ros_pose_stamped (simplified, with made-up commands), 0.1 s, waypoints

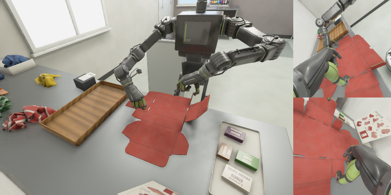R 621 -192 907, 2 6 -100, 46 88 6, 34, tips 15 12 112, 16 79 110, 6 44 74, -10 40 66, -21 39 60. L 528 48 1004, 0 -6 -100, -7 100 -6, 43, tips 15 -7 119, 15 -88 121, 6 -43 74, -10 -40 66, -21 -39 59. Base. Camera 1168 131 1450, -71 -36 -60, -41 91 -6
right_pose: {position: {x: 0.6210, y: -0.1916, z: 0.9067}, orientation: {x: 0.240, y: 0.970, z: 0.031, w: 0.004}}
right_gripper: {position: 0.0343}
right_thumb: {thumb_x: 0.0152, thumb_y: 0.0121, thumb_z: 0.1120}
right_index: {index_x: 0.0156, index_y: 0.0794, index_z: 0.1104}
right_middle: {middle_x: 0.0061, middle_y: 0.0435, middle_z: 0.0741}
right_ring: {ring_x: -0.0099, ring_y: 0.0401, ring_z: 0.0661}
right_little: {little_x: -0.0215, little_y: 0.0386, little_z: 0.0598}
left_pose: {position: {x: 0.5276, y: 0.0475, z: 1.0042}, orientation: {x: 0.037, y: -0.999, z: 0.030, w: 0.001}}
left_gripper: {position: 0.0430}
left_thumb: {thumb_x: 0.0153, thumb_y: -0.0075, thumb_z: 0.1191}
left_index: {index_x: 0.0147, index_y: -0.0880, index_z: 0.1213}
left_middle: {middle_x: 0.0060, middle_y: -0.0430, middle_z: 0.0740}
left_ring: {ring_x: -0.0096, ring_y: -0.0403, ring_z: 0.0657}
left_little: {little_x: -0.0213, little_y: -0.0391, little_z: 0.0594}
base: {forward: 0.0000, left: 0.0000, turn_left: 0.000}

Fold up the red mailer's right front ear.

right_pose: {position: {x: 0.6410, y: -0.2157, z: 0.8734}, orientation: {x: 0.267, y: 0.963, z: 0.036, w: 0.008}}
right_gripper: {position: 0.0262}
right_thumb: {thumb_x: 0.0159, thumb_y: 0.0184, thumb_z: 0.1076}
right_index: {index_x: 0.0162, index_y: 0.0737, index_z: 0.1073}
right_middle: {middle_x: 0.0061, middle_y: 0.0443, middle_z: 0.0741}
right_ring: {ring_x: -0.0099, ring_y: 0.0402, ring_z: 0.0659}
right_little: {little_x: -0.0209, little_y: 0.0393, little_z: 0.0587}
left_pose: {position: {x: 0.5302, y: -0.0059, z: 0.9619}, orientation: {x: 0.037, y: -0.999, z: 0.026, w: 0.000}}
left_gripper: {position: 0.0472}
left_thumb: {thumb_x: 0.0147, thumb_y: -0.0049, thumb_z: 0.1229}
left_index: {index_x: 0.0148, index_y: -0.0900, index_z: 0.1243}
left_middle: {middle_x: 0.0060, middle_y: -0.0435, middle_z: 0.0740}
left_ring: {ring_x: -0.0096, ring_y: -0.0403, ring_z: 0.0658}
left_little: {little_x: -0.0215, little_y: -0.0391, little_z: 0.0594}
base: {forward: 0.0000, left: 0.0000, turn_left: 0.001}
